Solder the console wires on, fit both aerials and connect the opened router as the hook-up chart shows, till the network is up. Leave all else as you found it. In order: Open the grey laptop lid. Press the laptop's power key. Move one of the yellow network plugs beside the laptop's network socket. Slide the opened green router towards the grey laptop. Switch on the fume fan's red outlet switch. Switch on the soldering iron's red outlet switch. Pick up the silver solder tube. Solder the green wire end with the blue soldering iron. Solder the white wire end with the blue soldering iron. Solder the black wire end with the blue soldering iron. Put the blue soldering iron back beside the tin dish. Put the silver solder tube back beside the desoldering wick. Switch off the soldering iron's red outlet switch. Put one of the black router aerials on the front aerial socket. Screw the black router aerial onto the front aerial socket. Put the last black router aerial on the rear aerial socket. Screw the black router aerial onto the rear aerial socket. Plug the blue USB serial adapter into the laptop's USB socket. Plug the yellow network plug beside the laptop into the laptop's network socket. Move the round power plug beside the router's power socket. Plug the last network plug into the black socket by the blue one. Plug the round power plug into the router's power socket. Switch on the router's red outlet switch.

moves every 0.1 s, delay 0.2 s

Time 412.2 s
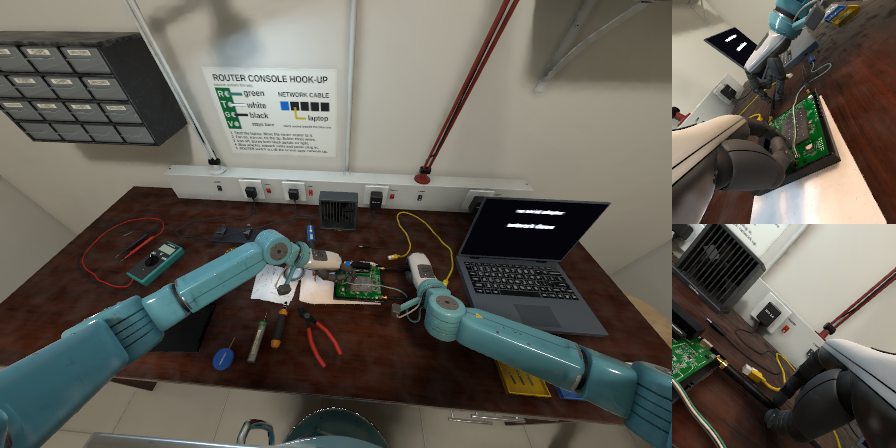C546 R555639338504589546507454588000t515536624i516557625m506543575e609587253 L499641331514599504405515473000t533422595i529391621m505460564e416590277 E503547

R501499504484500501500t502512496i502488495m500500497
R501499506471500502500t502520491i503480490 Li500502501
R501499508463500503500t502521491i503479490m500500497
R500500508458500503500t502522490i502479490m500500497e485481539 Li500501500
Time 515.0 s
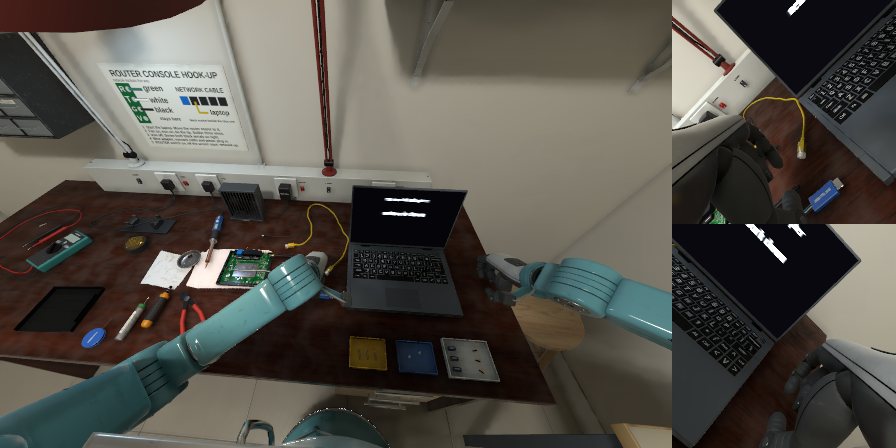C547 R591628317500600500506500600010t517526607i517568608m506535576e632559236 L489632320500600500492500400017t517475607i517430607m506456574e426607264 E503547

hold
hold
hold
hold
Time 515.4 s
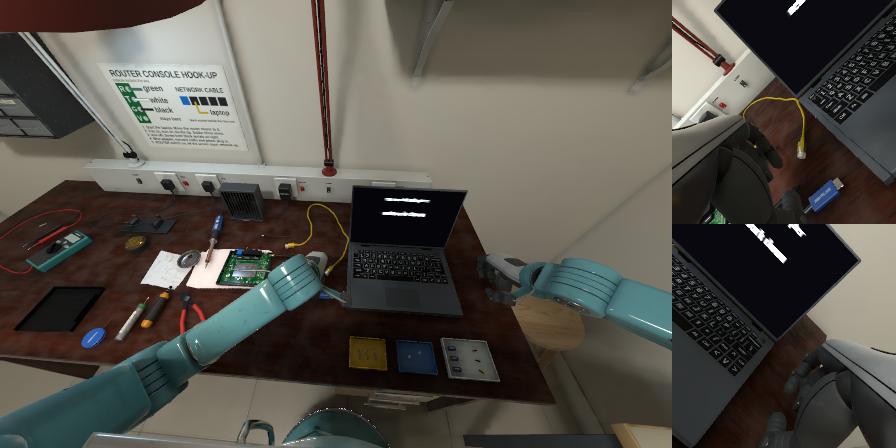C547 R591628317500600500506500600010t517526607i517568608m506535576e632559236 L489632320500600500492500400017t517475607i517430607m506456574e426607264 E503547

hold
hold
hold
hold
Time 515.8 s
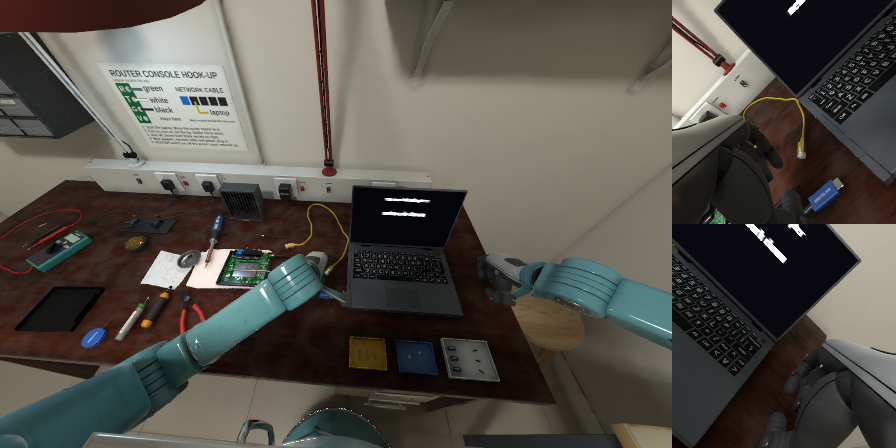C547 R591628317500600500506500600010t517526607i517568608m506535576e632559236 L489632320500600500492500400017t517475607i517430607m506456574e426607264 E503547

hold
hold
hold
hold
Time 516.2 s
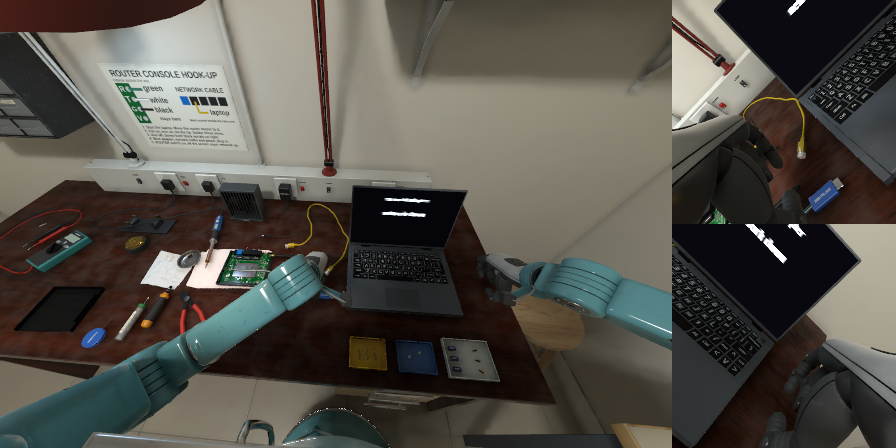C547 R591628317500600500506500600010t517526607i517568608m506535576e632559236 L489632320500600500492500400017t517475607i517430607m506456574e426607264 E503547

hold
hold
hold
hold
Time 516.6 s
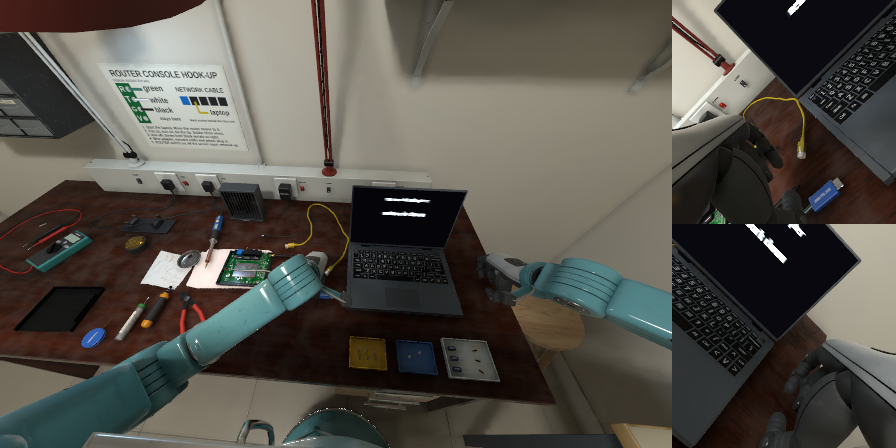C547 R591628317500600500506500600010t517526607i517568608m506535576e632559236 L489632320500600500492500400017t517475607i517430607m506456574e426607264 E503547

hold
hold
hold
hold
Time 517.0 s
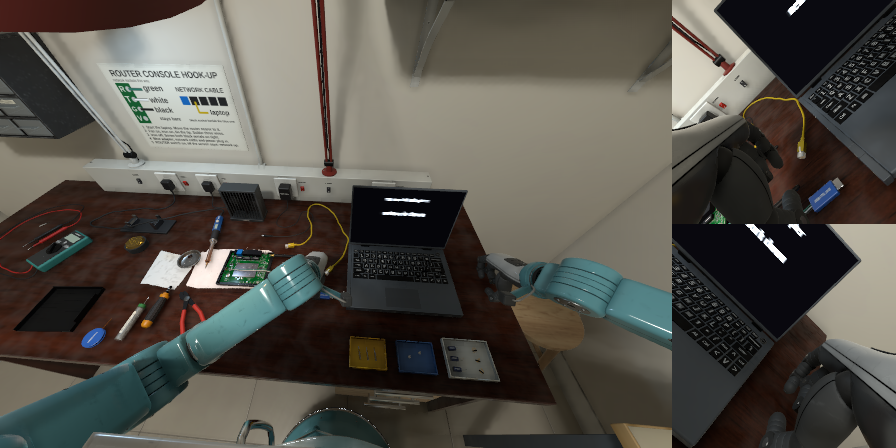C547 R591628317500600500506500600010t517526607i517568608m506535576e632559236 L489632320500600500492500400017t517475607i517430607m506456574e426607264 E503547

hold
hold
hold
hold
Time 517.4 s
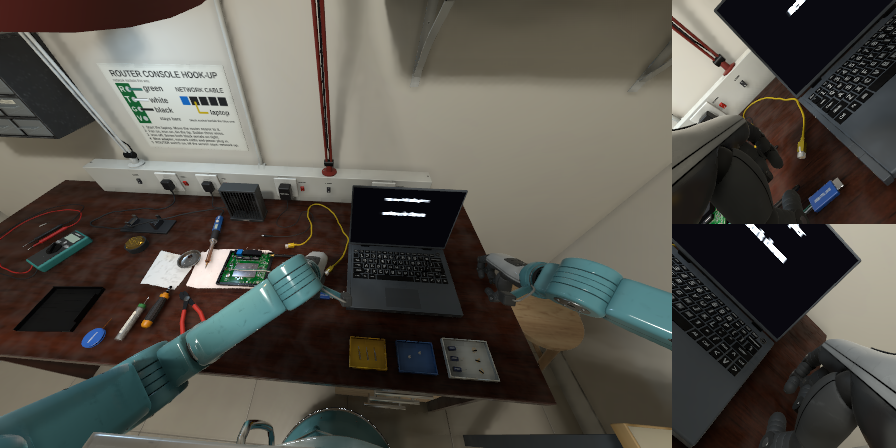C547 R591628317500600500506500600010t517526607i517568608m506535576e632559236 L489632320500600500492500400017t517475607i517430607m506456574e426607264 E503547

hold
hold
hold
hold
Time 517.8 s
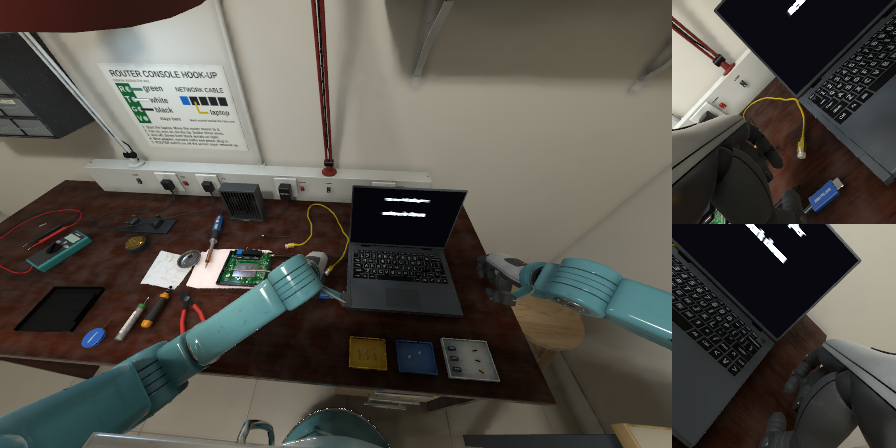C547 R591628317500600500506500600010t517526607i517568608m506535576e632559236 L489632320500600500492500400017t517475607i517430607m506456574e426607264 E503547

hold
hold
hold
hold
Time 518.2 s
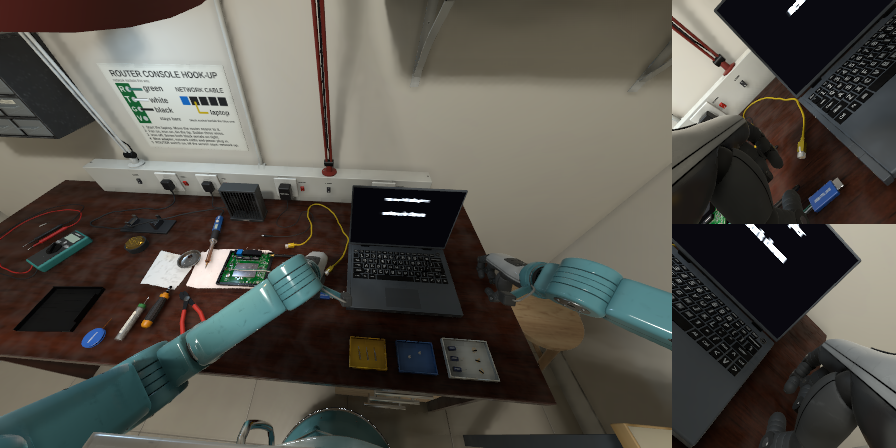C547 R591628317500600500506500600010t517526607i517568608m506535576e632559236 L489632320500600500492500400017t517475607i517430607m506456574e426607264 E503547

hold
hold
hold
hold
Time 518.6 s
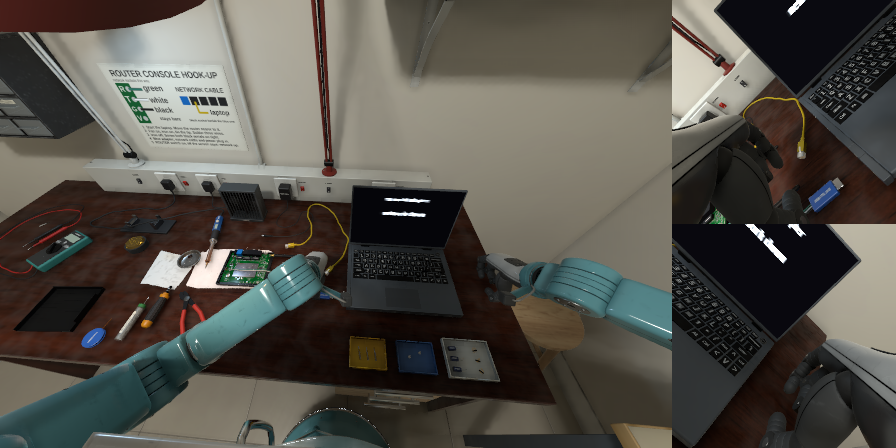C547 R591628317500600500506500600010t517526607i517568608m506535576e632559236 L489632320500600500492500400017t517475607i517430607m506456574e426607264 E503547

hold
hold
hold
hold
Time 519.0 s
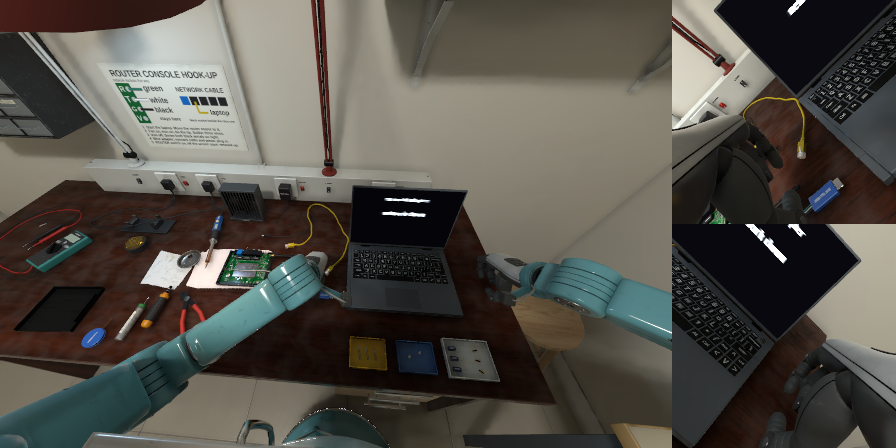C547 R591628317500600500506500600010t517526607i517568608m506535576e632559236 L489632320500600500492500400017t517475607i517430607m506456574e426607264 E503547

hold
hold
L500508500
L500516500
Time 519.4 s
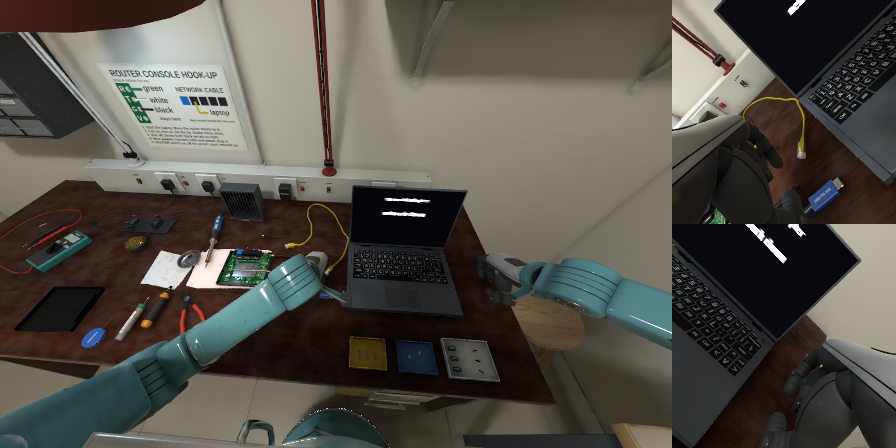C547 R591628317500600500506500600010t517526607i517568608m506535576e632559236 L489632320500600500492500400017t517475607i517430607m506456574e426607264 E503547

L500520499
L500521499
L500522499
L500522499
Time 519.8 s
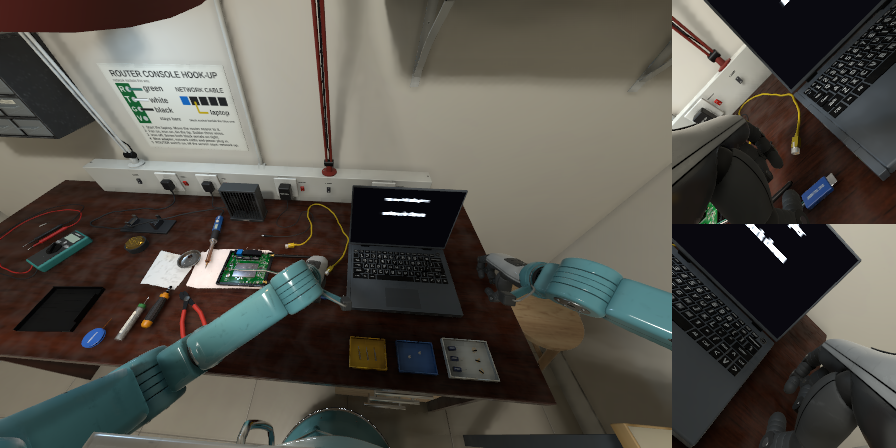C547 R591628317500600500506500600010t517526607i517568608m506535576e632559236 L489638320499600500492500400017t517475607i517430607m506456574e425608261 E503547

L500520500
L500518500500500499500
L500514500
L500509500
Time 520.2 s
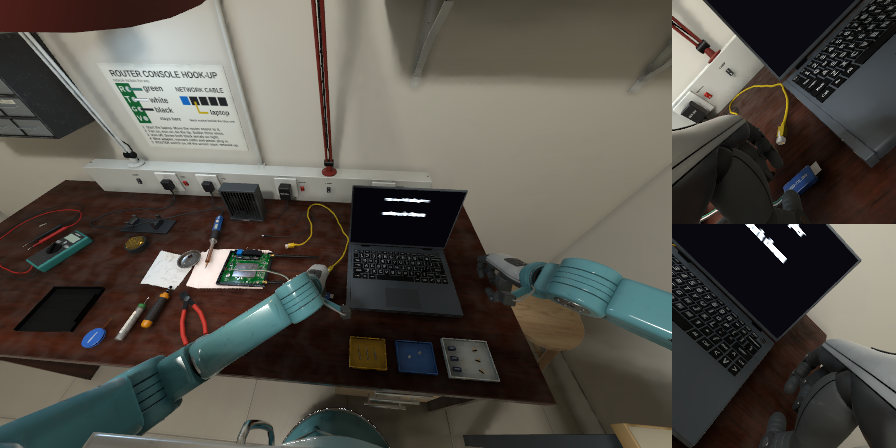C547 R591628317500600500506500600010t517526607i517568608m506535576e632559236 L489647320500600500492500400017t517475607i517430607m506456574e425609258 E503547

L500505500
hold
Li500500501
hold
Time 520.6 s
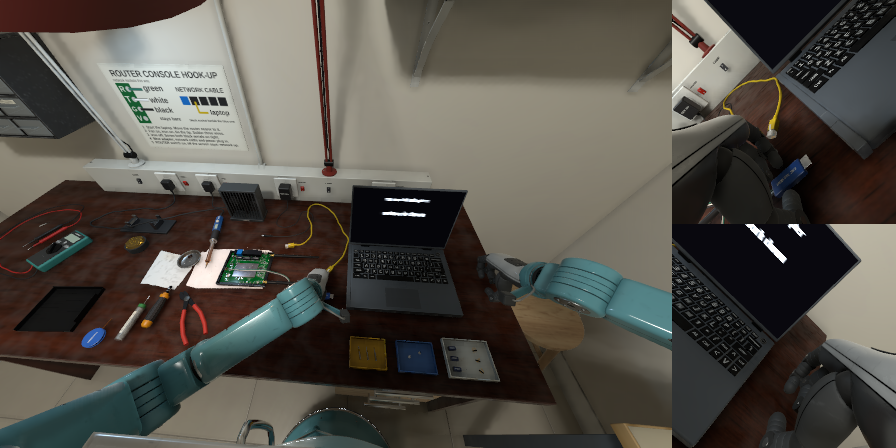C547 R591628317500600500506500600010t517526607i517568608m506535576e632559236 L489650320500600500492500400017t517475606i517430607m506456574e425610257 E503547

hold
hold
hold
Lt501495500i501505501
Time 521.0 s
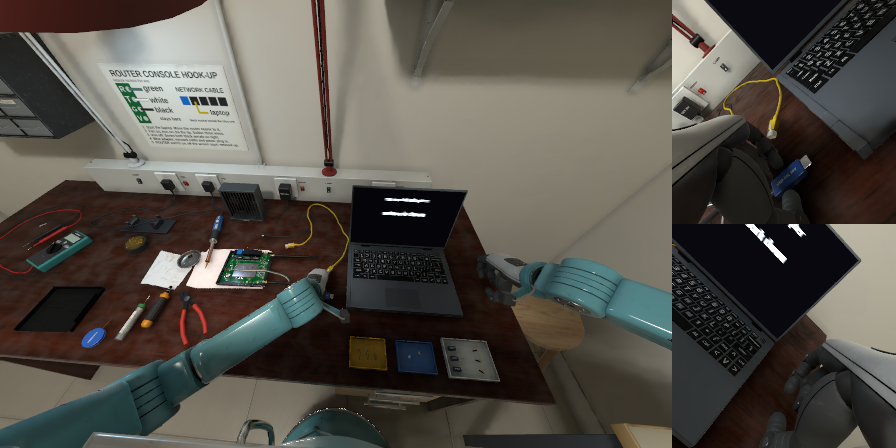C547 R591628317500600500506500600010t517526607i517568608m506535576e632559236 L490650320500600500492500400017t517476606i517431607m506456574e425610258 E503547

hold
hold
Li500505500
Li500505500
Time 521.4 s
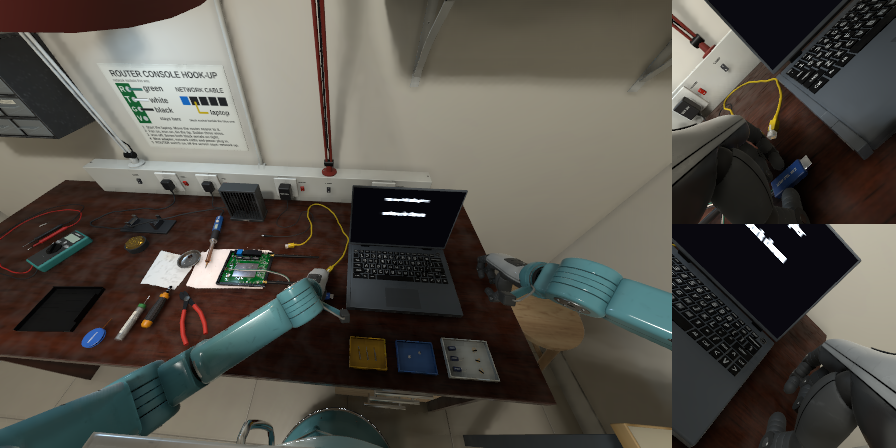C547 R591628317500600500506500600010t517526607i517568608m506535576e632559236 L490650320500600500492500400011t517472607i518435608m506456574e425610258 E503547

Lt500498500
Lt500497500i500504501
Lt500501500i500500501
Lt500498499i500503499m500500499
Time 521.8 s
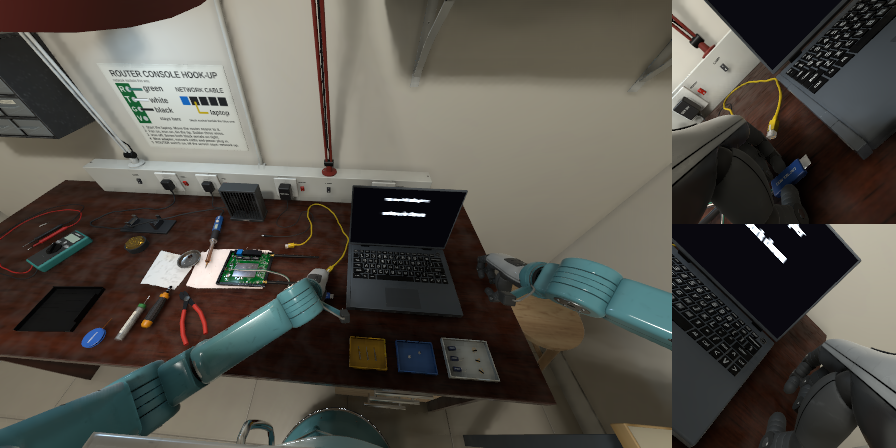C547 R591628317500600500506500600010t517526607i517568608m506535576e632559236 L490650320500600500492500400007t518470606i518439607m506457574e425610258 E503547

Lt500495497i501506497m500500497
Lt501492496i502507496
Lm500500497
R500505498 L500499499t501492497i502509496m500500497
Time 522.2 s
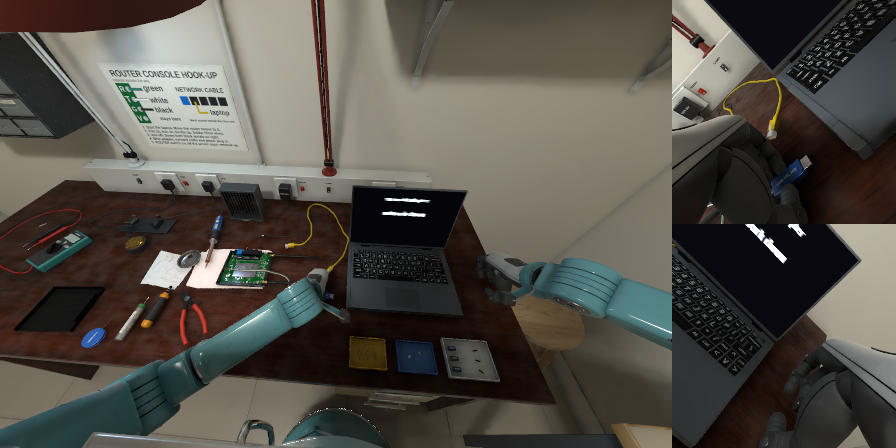C547 R591628317500600500506500600010t517526607i517568608m506535576e632559236 L490650320500600500492500400006t518469606i518440607m506456573e425610257 E503547

R499513495500501500500 L500494499m500500497
R497521494 L503492501m500500497
R496526495 L508494504501500500500m500500497
R495527496 L511497505501500501500
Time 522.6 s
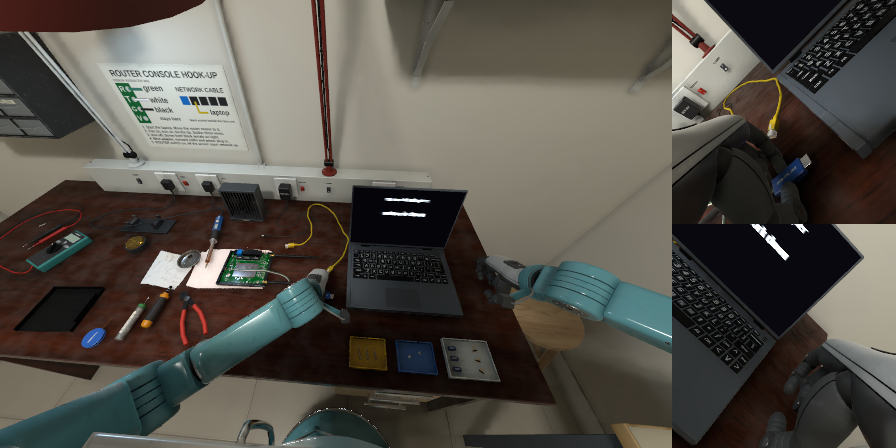C547 R591631316500600500507500600010t517526607i517568608m506535576e632561236 L490649320500600500492500400005t518468606i519440608m506456569e425610258 E503547

R494527498 L513499505501501503500m500500497e512498510
R493524500 L510499503502503507500
R493521501 L506498502502505511500m500500497
R494516500 L503497501502506513500
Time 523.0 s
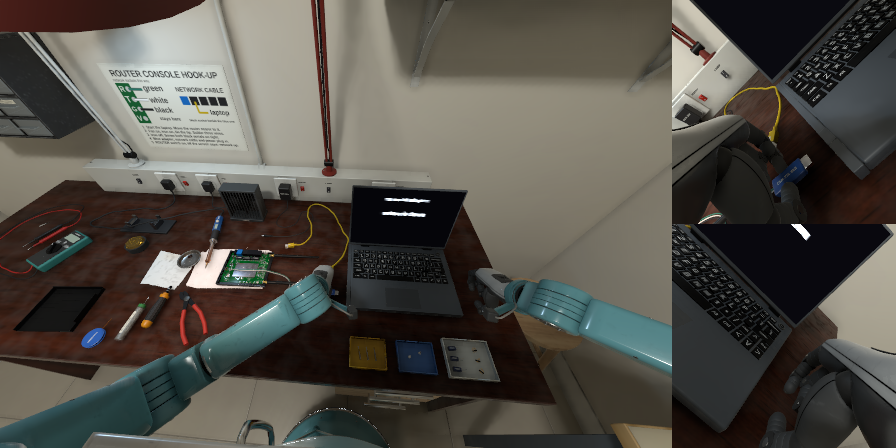C547 R589643314500600500507500600010t517526607i517568608m506535576e629568237 L494647322497600502491501400005t518468607i519440608m506456566e430609261 E503547

R494510500 L502497501502506514500
R494504500 L502497501502505514500m500499499
R494502500 L502498501502505512500
R495500501 L502498501501504509500
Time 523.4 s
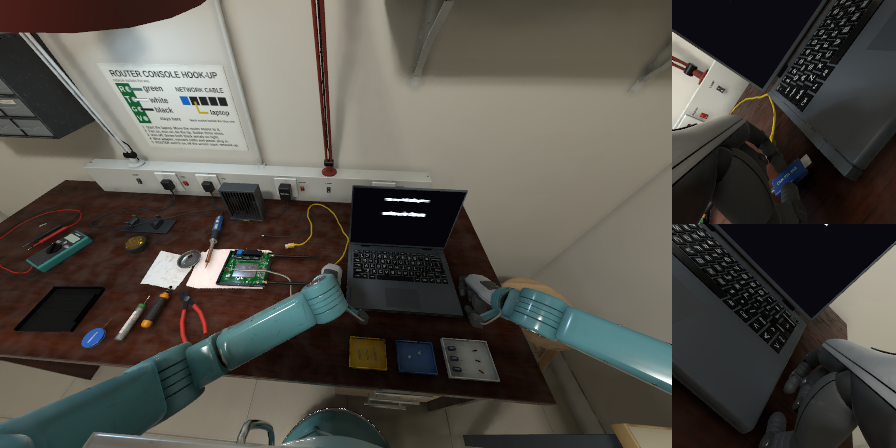C547 R586648315500600500507500600010t517526607i517568608m506535576e627572238 L495646323478597506482502402005t518468607i519440608m507456563e435608266 E503547

R497500501 L500499500
hold
hold
hold
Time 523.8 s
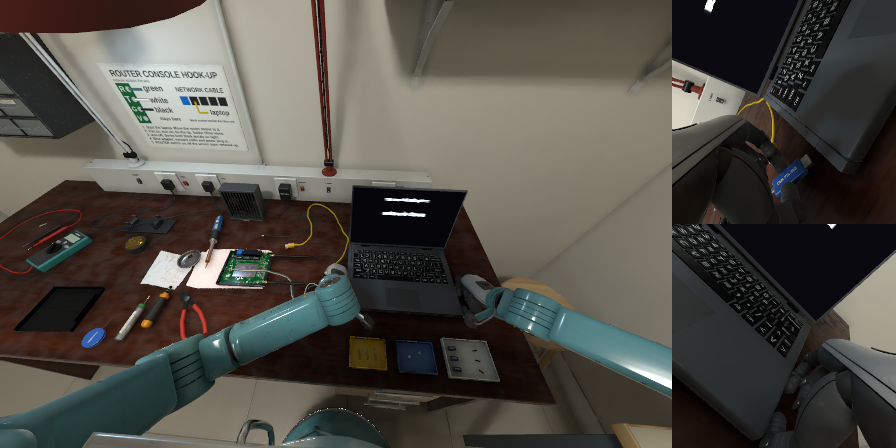C547 R584649315500600500507500600010t517526607i517568608m506535576e627573238 L495646323469595508478501402006t518468607i519440608m506455563e437607267 E503547

hold
hold
hold
hold
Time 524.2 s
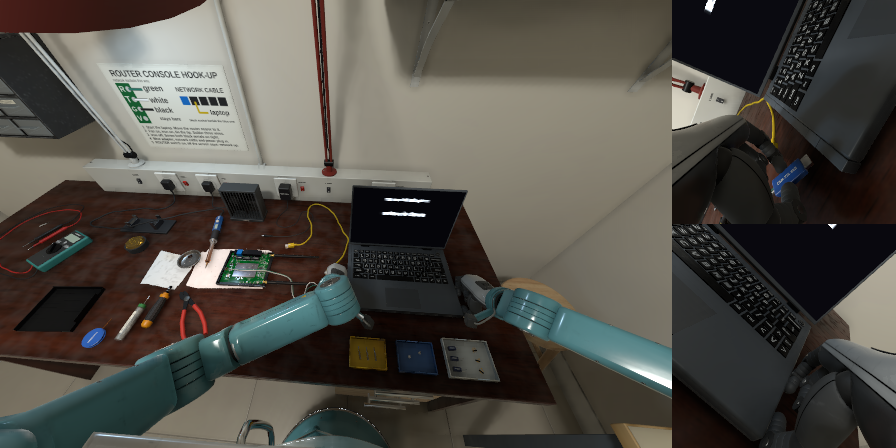C547 R584649315500600500507500600010t517526607i517568608m506535576e627573238 L495645323469595508478501402006t518468607i519440608m506455563e437607267 E503547

hold
hold
hold
hold
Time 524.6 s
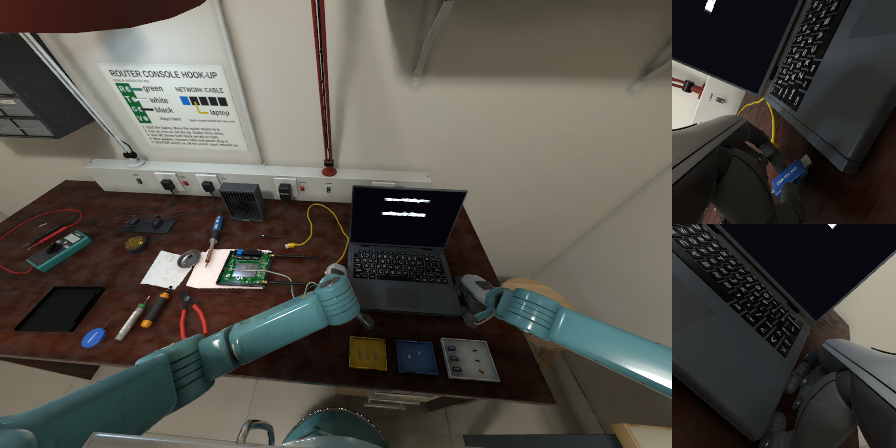C547 R585649315500600500507500600010t517526607i517568608m506535576e627573238 L495645323469595508478501402006t518468607i519440608m506455563e437607267 E503547

L503502499502500501500t501491495i501511494
L505503498504499501500t501485492i502516491
L504503498t502484491i503517490
Lt501482490i503518489
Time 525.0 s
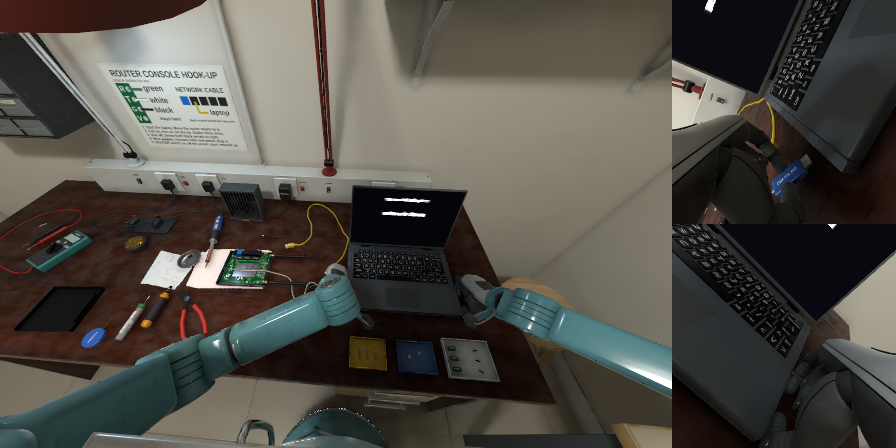C547 R585649315500600500507500600010t517526607i517568608m506535576e627573238 L495646323468594510478503402006t519468607i519440608m506455563e438607267 E503547

Li503518489
hold
hold
Lm500502500
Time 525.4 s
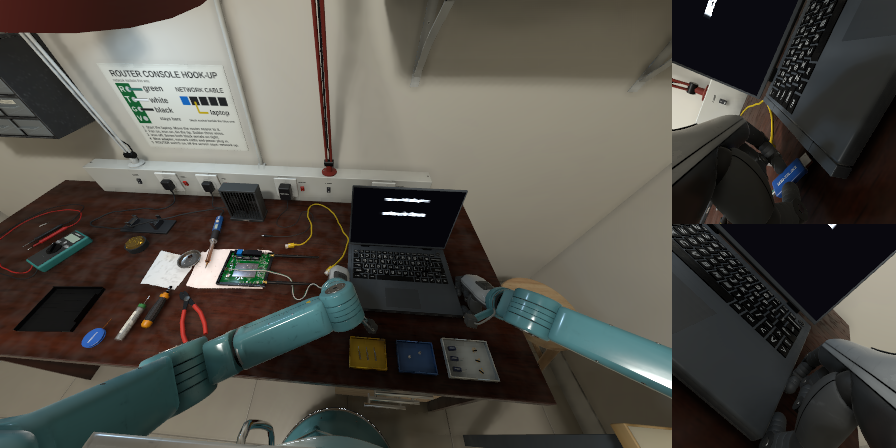C547 R585649315500600500507500600010t517526607i517568608m506535576e627573238 L496646322468594511479504402006t519468607i519440608m506455563e438607266 E503547

Lm499504501
hold
hold
hold
